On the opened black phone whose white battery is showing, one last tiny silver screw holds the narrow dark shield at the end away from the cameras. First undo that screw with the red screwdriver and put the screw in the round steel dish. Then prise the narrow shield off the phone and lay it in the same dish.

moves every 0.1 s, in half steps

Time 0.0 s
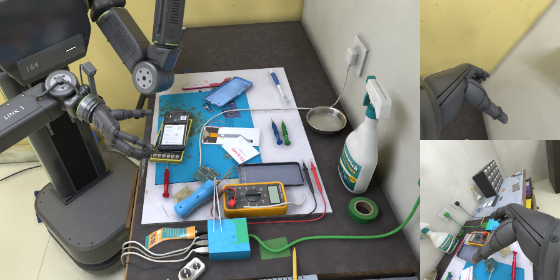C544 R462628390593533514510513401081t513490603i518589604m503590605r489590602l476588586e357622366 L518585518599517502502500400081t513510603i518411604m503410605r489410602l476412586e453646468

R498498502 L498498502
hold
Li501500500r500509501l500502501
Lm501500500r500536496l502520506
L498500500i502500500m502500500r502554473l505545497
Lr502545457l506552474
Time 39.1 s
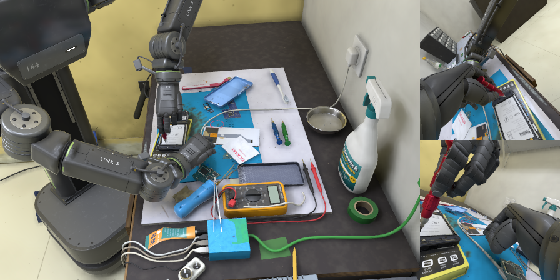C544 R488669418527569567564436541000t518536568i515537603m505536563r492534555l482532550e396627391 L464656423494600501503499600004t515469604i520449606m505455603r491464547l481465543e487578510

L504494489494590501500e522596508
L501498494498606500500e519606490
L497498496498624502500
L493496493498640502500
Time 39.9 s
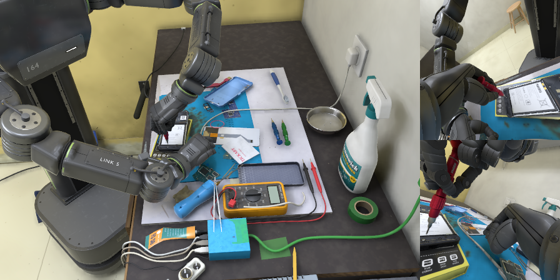C544 R488669418527569567564436541000t518536568i515537603m505536563r492534555l482532550e396627391 L464656421496600506597502525004t515469604i520449606m505455603r491464547l481465543e487599494

L494498499500558500500e476472433
L496500499500532498500t501489496
L498502500e490482477
hold
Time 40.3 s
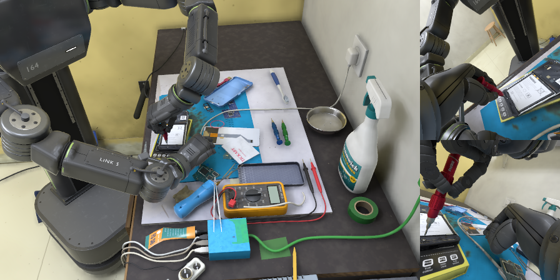C544 R488669418527569567564435541000t518536568i515537603m505536563r492534555l482532550e396627391 L464656421498600507600502499004t514468604i520449606m505455603r491464547l481465543e484595486

L500504500
L498502500
hold
hold
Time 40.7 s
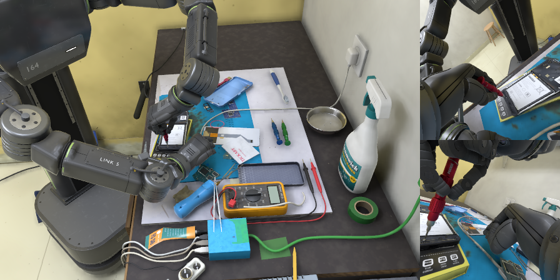C544 R488669418527569567564436541000t518536568i515537603m505536563r492534555l482532550e396627391 L464657421498600507600502499004t513468604i520449606m505455603r491464547l481465543e484594485

hold
L500500500502500502500
L500500500504500501500e494496487
L500500500
L500500500
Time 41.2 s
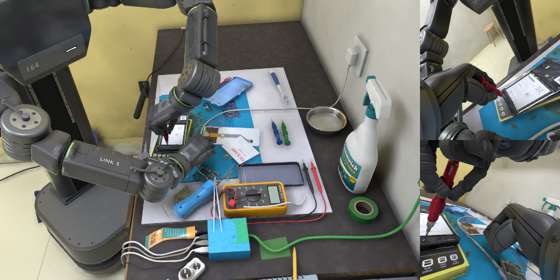C544 R488669418527569567564436541000t518536568i515537603m505536563r492534555l482532550e396627391 L464657420497600508600503499004t513468604i520449606m505455603r491464547l481465543e484594484

L498502502
hold
hold
hold
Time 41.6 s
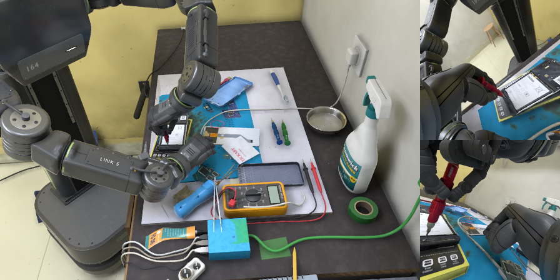C544 R488669418527569567564436541000t518536568i515537603m505536563r492534555l482532550e396627391 L464657421497600508600503499004t513468604i520449606m505455603r491464547l481465543e484594484

L498498500
hold
hold
L496496501
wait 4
L498496502500490502500
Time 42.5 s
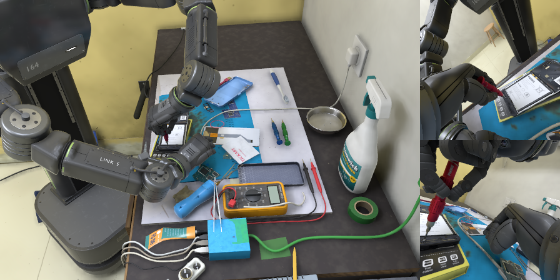C544 R488669418527569567564436541000t518536568i515537603m505536563r492534555l482532550e396627391 L464657421497600509600503499004t513468604i520449606m505455603r491464547l481465543e484593484

L498494502500480502500
L500492502500468502500
L500494502500466500500
L500496502500480500500
